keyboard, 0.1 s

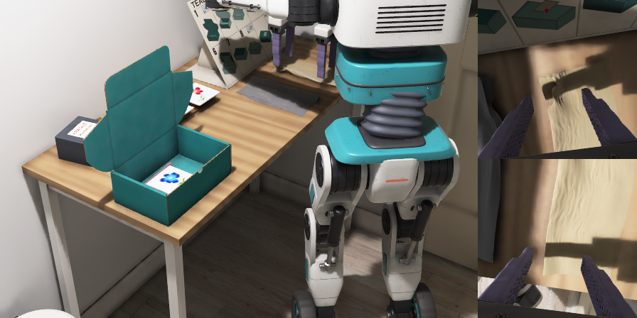R 283 1053 2028, 0 100 -1, 54 0 84, 71. L 146 1054 2117, 0 100 1, 54 -1 84, 71. Base. Camera 1106, 0 57 82, 100 0 0

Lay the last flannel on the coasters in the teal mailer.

R> r9 z4 L> r8 z4
